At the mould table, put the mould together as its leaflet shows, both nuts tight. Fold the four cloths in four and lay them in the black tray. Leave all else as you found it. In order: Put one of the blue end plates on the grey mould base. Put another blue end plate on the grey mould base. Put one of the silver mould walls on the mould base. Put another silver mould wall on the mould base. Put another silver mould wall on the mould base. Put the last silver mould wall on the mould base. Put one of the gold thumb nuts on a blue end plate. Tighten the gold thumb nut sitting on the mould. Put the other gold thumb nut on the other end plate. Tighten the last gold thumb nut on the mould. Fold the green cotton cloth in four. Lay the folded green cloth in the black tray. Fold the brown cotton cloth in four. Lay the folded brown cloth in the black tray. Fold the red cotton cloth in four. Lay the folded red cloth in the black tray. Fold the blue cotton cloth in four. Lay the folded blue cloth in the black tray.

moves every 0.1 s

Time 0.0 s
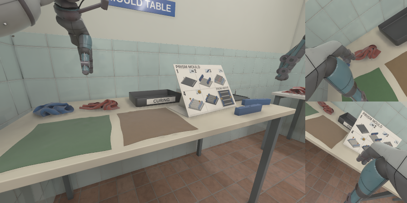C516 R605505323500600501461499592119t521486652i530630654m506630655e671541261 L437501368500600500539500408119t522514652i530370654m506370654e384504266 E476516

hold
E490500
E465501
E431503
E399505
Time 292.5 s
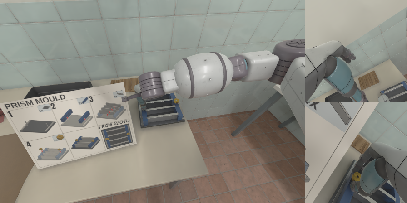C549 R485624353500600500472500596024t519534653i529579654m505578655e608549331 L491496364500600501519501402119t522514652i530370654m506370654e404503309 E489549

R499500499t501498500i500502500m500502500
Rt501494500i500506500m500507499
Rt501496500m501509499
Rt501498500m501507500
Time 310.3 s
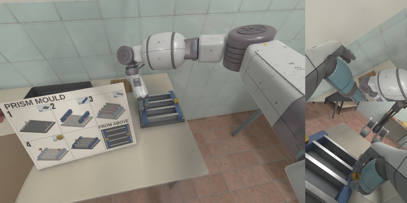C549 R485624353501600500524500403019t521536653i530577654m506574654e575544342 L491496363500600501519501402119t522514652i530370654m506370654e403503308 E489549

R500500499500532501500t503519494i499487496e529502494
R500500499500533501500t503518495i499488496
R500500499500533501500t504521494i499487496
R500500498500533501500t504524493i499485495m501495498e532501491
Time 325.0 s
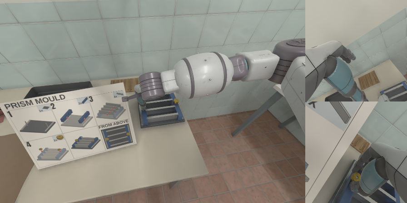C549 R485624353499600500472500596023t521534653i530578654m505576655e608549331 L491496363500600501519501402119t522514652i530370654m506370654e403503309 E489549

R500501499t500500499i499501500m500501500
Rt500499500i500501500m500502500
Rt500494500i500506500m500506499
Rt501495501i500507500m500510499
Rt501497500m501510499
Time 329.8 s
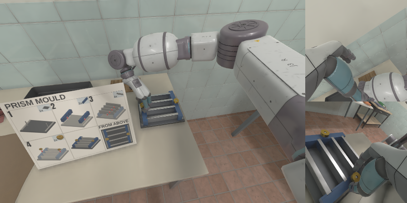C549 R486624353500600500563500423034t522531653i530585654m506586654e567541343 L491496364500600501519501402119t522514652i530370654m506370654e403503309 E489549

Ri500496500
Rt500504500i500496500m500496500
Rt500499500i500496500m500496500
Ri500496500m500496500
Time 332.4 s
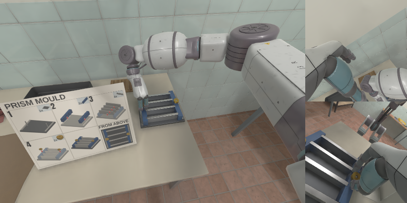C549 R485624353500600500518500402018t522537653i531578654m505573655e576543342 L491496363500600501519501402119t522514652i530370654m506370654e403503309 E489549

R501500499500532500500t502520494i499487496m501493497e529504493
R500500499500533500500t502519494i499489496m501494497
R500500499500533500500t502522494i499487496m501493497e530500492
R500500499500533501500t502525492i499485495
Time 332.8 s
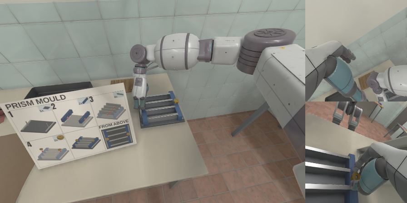C549 R485625353501600500473500404018t522536653i530577654m506573654e587545339 L491496364500600501519501402119t522514652i530370654m506370654e403504309 E489549

R500500499500532501500t502522493i499487496e534498489
R500500499500532501500t503525492i499486495
R500500499500533501500t503526492i499485495m501492497e532496488
R500500499500533501500
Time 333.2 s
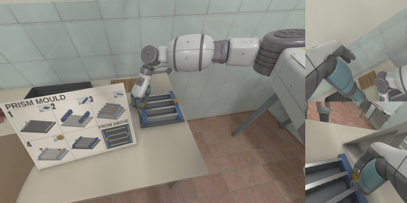C549 R485625353501600500434501425018t521536653i530577654m506573654e599544335 L491496364500600501519501402119t522514652i530370654m506370654e403503309 E489549

R500500498501533501500e531492487
R500500498501533501500m500492496
R500500498500533501500e524485488
R500500498500532501500
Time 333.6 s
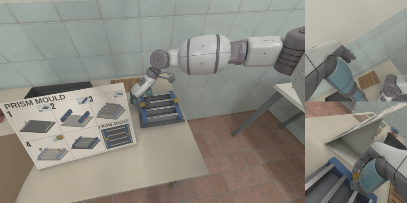C549 R485625353501600500407501463018t521537653i530577654m505573654e610539330 L491496364500600501519501402119t522514652i530370654m506370654e403503309 E489549

R499500498500531501500
R499500498501531501500e509474494
R499500498501529500500
R499500498501526500500e505486496
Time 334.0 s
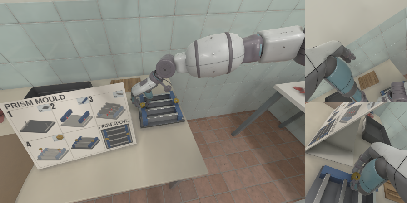C549 R485624353500600500400500505018t521537653i530577654m505573654e614529327 L491496364500600501519501402119t522514652i530370654m506370654e403503309 E489549

R499501498500525500500e509510495
R499501498500527500500e513527494
R499501498501530500500
R499501498501531500500
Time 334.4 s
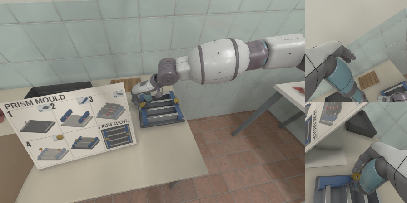C549 R485624353500600499409501542018t520537653i530577654m505573654e618536325 L491496364500600501519501402119t522514652i530370654m506370654e403503308 E489549

R498500498501532500500
R498500499501532499500
R499501499501531499500
R499501499501528499500e485512508
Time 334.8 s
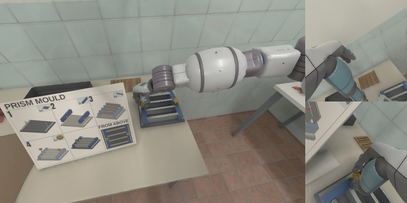C549 R485624353500600499435500576018t520537653i530577654m505573654e616544326 L491496363500600501519501402119t522514652i530370654m506370654e403503309 E489549

R499500499501525499500
R498500499501522499500
R498501499501519499500
R499501499501515499500e484503508
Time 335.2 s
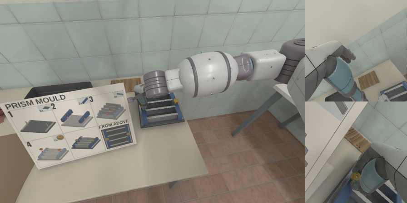C549 R485625353499600499463500593018t520537653i530577654m505574654e611548329 L491496364500600501519501402119t522514652i530370654m506370654e403503309 E489549

R499501499501511499500t505525492
hold
hold
R499501499500500499500
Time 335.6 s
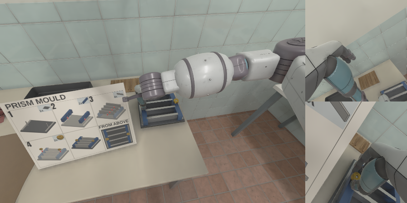C549 R485625353499600500472500596018t520537653i530577654m505574654e608548331 L491496364500600501519501402119t522514652i530370654m506370654e403503309 E489549

hold
Rt505523493i499486495m501493497
Rt502511497i499494498m501497499
Rt499500500i500501500m500501500
Rt500499500
Rt500499500
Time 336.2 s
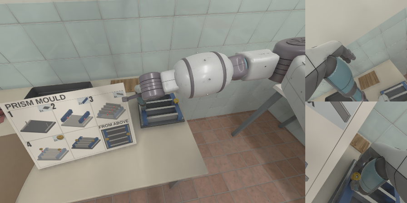C549 R485625353500600500472500596021t520536653i530579654m505575655e607548331 L491496364500600501519501402119t522514652i530370654m506370654e403503309 E489549

Rt500499500i500500499m500501500
Rt500498500i500501500m500502500
Rt500494500i500506500m500507500
Rt501492500i500508501m501511500
Ri500506500m501512499
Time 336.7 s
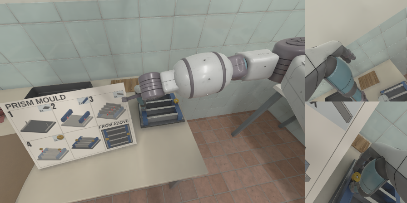C549 R485625353500600500472500596034t521530653i530585654m505584654e607548331 L491496364500600501519501402119t522514652i530370654m506370654e403503309 E489549

Rt501495500i499502500m501509499
Rt501497500m500502500
Rt501501501i500499501
Rt500503500i500499500m500497501
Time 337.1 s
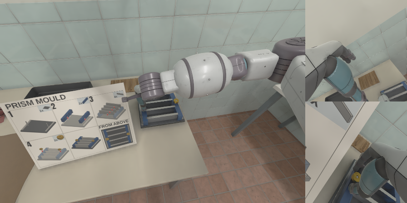C549 R485625353500600500472500596039t522527653i530586655m506588654e607548331 L491496364500600501519501402119t522514652i530370654m506370654e403503309 E489549

Rt500503500m500501500
Rt500508499i500495499m500498500
R500501501500498500500t501512498i500493499m500497499
R500501501500491500500t501512498i500493499
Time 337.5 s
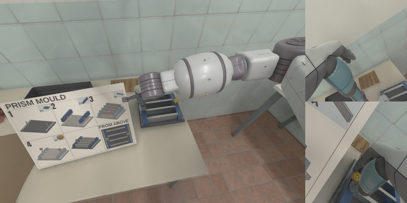C549 R485625353500600500470500595026t522536652i530580654m506585654e608548331 L491496364500600501519501402119t522514652i530370654m506370654e403503309 E489549

R500500500500484500500i500497499m500497499
R501500500500478501500t500503500i500499500m500498500
R501500501500473501500t499497501i500502501m500501501e520489490
R501500501500468501500t499494501i500504501
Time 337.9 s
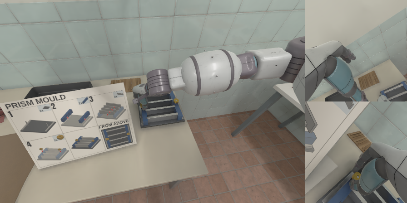C549 R485625352501600500441500581025t523537653i530580654m506584654e613546328 L491496364500600501519501402119t522514652i530370654m506370654e403503309 E489549

R501500501500464501500
R501501501499464501500t498494500i500504500e512480493
R501501501499465501500
R501500500499467501500t498496500e498471501
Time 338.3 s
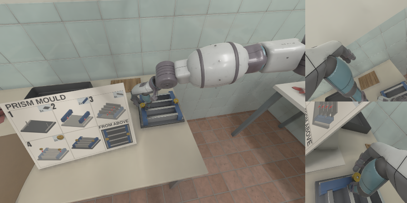C549 R485625352501600500410501544033t522531653i530584654m506585654e618538326 L491496364500600501519501402119t522514652i530370654m506370654e403503309 E489549

R501500500499470501500t499498501e494474503
R501500502500473501500
R500500502500473501500
R500501501499472501500t500501500e498525502
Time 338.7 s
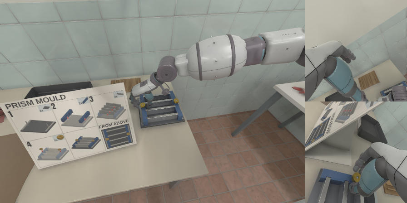C549 R485625352500600501400500506035t521529654i530585654m506585654e616532327 L491496364500600501519501402119t522514652i530370654m506370654e404503309 E489549

R500500501499471500500e499543501
R501501500499468500500e495547502
R501500500499462500500
R500500500499458500500
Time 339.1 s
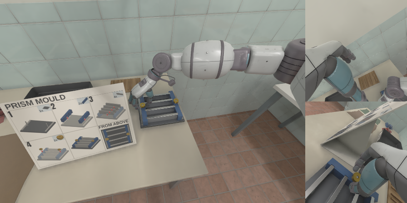C549 R485625352500600501408500460034t521530653i530585654m506585654e613547328 L491496364500600501519501402119t522514652i530370654m506370654e403503309 E489549

R499499501499456500500e464514517
R500500501499455499500
R500499501500455499500e457504518
R500500501500455499500
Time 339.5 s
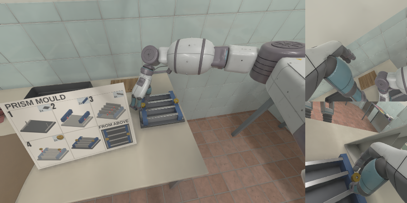C549 R486625353499600501448500414034t521531653i530585654m506585654e599552334 L491496364500600501519501402119t522514652i530370654m506370654e403503309 E489549

R499500501500455499500e454498516
R499501501500455499500e454493515
R499501501500456498500e455486514
R500501501500459498500
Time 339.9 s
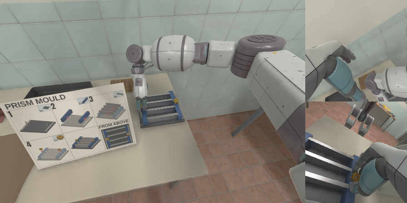C549 R486624353498600500507500400034t522531653i530585654m506585654e583549340 L491496364500600501519501402119t522514652i530370654m506370654e403503309 E489549

R499500501500462498500e465491508
R500500501500466499500
R499501501500470499500e476492504
R500501500500475498500e480490503
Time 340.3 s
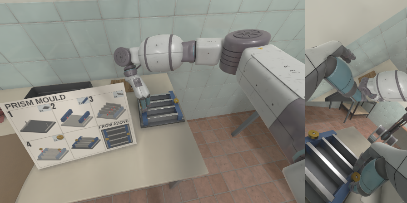C549 R486625353499600499549500413034t522531653i530585654m506585654e572547342 L491496364500600501519501402119t522514652i530370654m506370654e403503309 E489549

R499500500501480498500e483482503
R499501500501486499500e488481502
hold
hold
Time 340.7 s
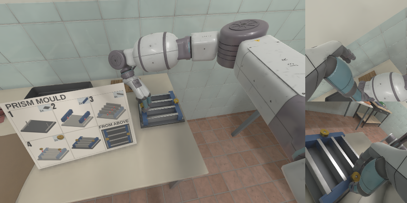C549 R485625353499600500563501422034t522531653i530585654m506585654e568541343 L491496364500600501519501402119t522514652i530370654m506370654e404503309 E489549

R501501500500499499500
hold
Rt500501500m500499500
Rt500505500i500497500m500496500
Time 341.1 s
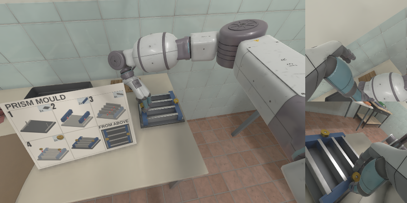C549 R486625353500600500563500423033t521531653i530585654m506585654e567541343 L491496364500600501519501402119t522514652i530370654m506370654e403503309 E489549

Ri500496500
Rt500505500m500495500
Rt501506499i500496500m500495500
Rt501501499i500496500
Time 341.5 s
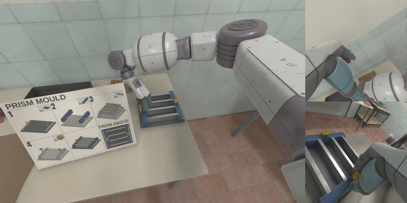C549 R485625353500600500564500423025t520534654i530580654m506578654e567541343 L491496364500600501519501402119t522514652i530370654m506370654e403503309 E489549

Rm500495500
Rt501500500i500501500m500495500
Rm500495500
R500500501t502509499i500495499m500499499
Rt503519495i500488497m500497498
Rt504528491i500483495m500493496
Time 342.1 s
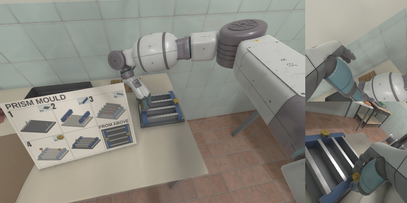C549 R485625353500600500564500423022t520535653i530578654m506576655e567541343 L491496364500600501519501402119t522514652i530370654m506370654e403503309 E489549

hold
Rt505526491i499483494m501490496
Rt505526492
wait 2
R500500500500504500500
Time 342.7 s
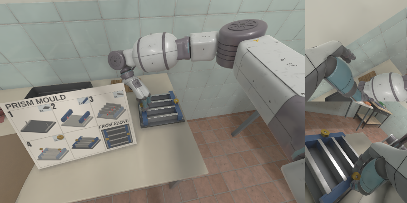C549 R485625353500600500563500423019t520536653i530577654m506575654e567541343 L491496364500600501519501402119t522514652i530370654m506370654e403503309 E489549

R500500500500507500500
R501500500500509500500
R501500500500511500500
R500500500500514500500e508500499
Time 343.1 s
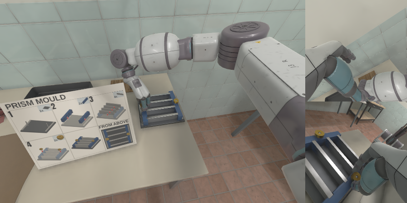C549 R486625353500600500553500415019t516537653i530577654m506575654e569542343 L491496364500600501519501402119t522514652i530370654m506370654e403503309 E489549

R500500500500515500500t509526492i499484495
R501500500500517500500
R501499500500518500500
R501500501500519500500t514526492e514502498
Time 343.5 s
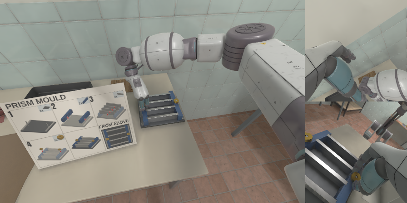C549 R485625353500600500532500405018t516537652i530577654m506574654e573543343 L491496364500600501519501402119t522514652i530370654m506370654e403503309 E489549

R501500500500519500500
R501500500500517500500
R502500500500515501500
R502500500500512501500i499482493m500495497
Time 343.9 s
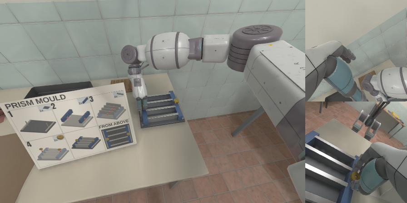C549 R485625353500600500510500401018t520537653i530577655m506573653e578544342 L491496364500600501519501402119t522514652i530370654m506370654e404503309 E489549

R502500500499511501500e510500498
R502500500499509500500
R502500500500507500500
hold
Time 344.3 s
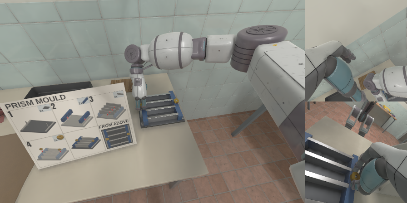C549 R485625353500600500499500400018t520537653i529578654m506573653e580544341 L491496364500600501519501402119t522514652i530370654m506370654e404503309 E489549

hold
R502500500500504500500
R502500500500508500500
R502500500500511500500
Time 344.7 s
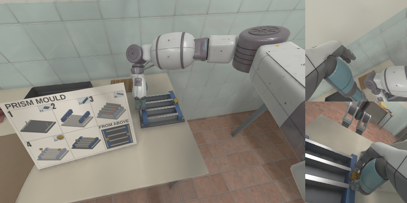C549 R485625353500600500492500400018t520537653i529578654m506573653e582544341 L491496364500600501519501402119t522514652i530370654m506370654e404503309 E489549

R502500499500512500500
R502500499500513500500e515500496
R502500499499514501500
R502500499499514501500
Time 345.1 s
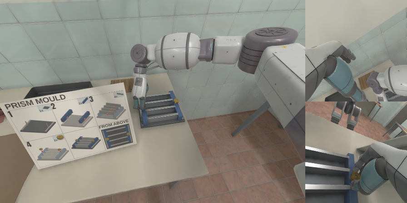C549 R485625353500600500474500403018t519537653i529577654m506573653e587545339 L491496364500600501519501402119t522514652i530370654m506370654e404503309 E489549

R502500499500513500500m500496499e514499496
R502500499500510500500
R502500499500508500500
hold
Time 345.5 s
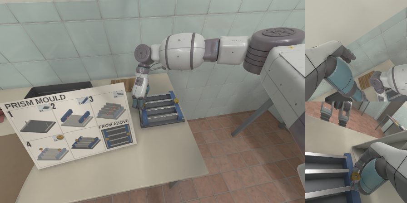C549 R485625353500600500462500408018t519537653i529577654m505573654e591544338 L491496364500600501519501402119t522514652i530370654m506370654e404503309 E489549

hold
hold
R502500498500504500500
R502500498500507500500t511526491
R502500498500510500500
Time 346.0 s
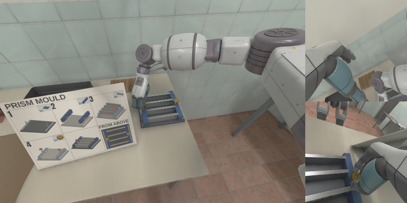C549 R485625353500600500457500410018t519537653i529577654m505573654e593545337 L491496364500600501519501402119t522514652i530370654m506370654e404503308 E489549

R502500498500512500500e512498496
R502500498500514500500
R502500498500515500500
R502500498500514500500
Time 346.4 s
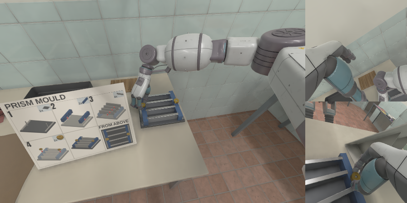C549 R485625353500600500442500419018t519537653i530577654m505573654e597544336 L491496364500600501519501402119t522514652i530370654m506370654e404503308 E489549

R501500498500513501500e513497495
R501500498500510501500
R501500498500508500500
R501500497500505500500
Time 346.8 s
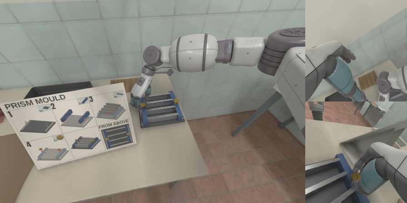C549 R485625353500600500431500427018t518537653i530577654m505573654e601543334 L491496364500600501519501402119t522514652i530370654m506370654e403503309 E489549

hold
hold
Rt513527491
hold
R501500498500502500500
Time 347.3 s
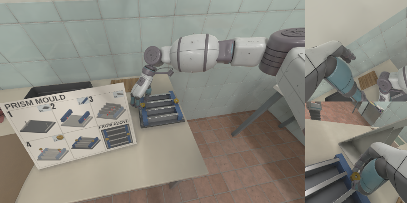C549 R485625353500600500430500429018t518537653i530577654m505573654e602543334 L491496364500600501519501402119t522514652i530370654m506370654e404503308 E489549

R501500498500506500500
R501500497500509500500
R501500497500512500500
R501500497500514500500t515527491
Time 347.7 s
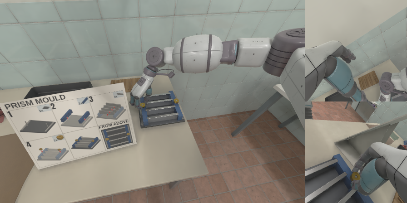C549 R485625353500600500421500438018t519537653i530577654m505573654e604543333 L491496364500600501519501402119t522514652i530370654m506370654e404503308 E489549

R501500497500515500500e511493495
R501500497500514500500
R501500496500513500500
R501500496499511500500
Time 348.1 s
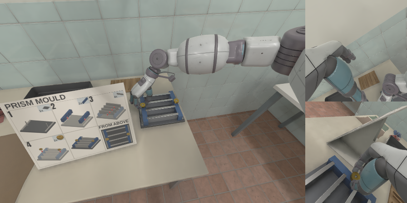C549 R485625353500600501411500454018t521537653i530578654m505572653e608541331 L491496364500600501519501402119t522514652i530370654m506370654e404503308 E489549

R501500496499509500500
R500500496500506500500
hold
R500500496500501500500
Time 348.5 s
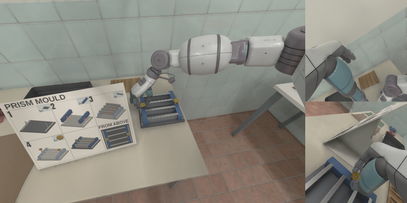C549 R485625353500600500408500460018t521537653i530578654m505572654e610540330 L491496364500600501519501402119t522514652i530370654m506370654e403503308 E489549

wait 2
Rt506514496i500490497m500499499
Rt499500500i500499500m500499500
Rt500499500i500501500m500501500
hold
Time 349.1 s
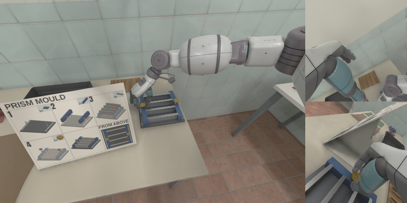C549 R485625353500600500408500460021t519534653i530578654m505573654e610540330 L491496364500600501519501402119t522514652i530370654m506370654e403503308 E489549

Rt502500500i500501500m500501500
Rt502500500i500502500m500501500
Rt502497500i500505500m500505500
Ri500504500
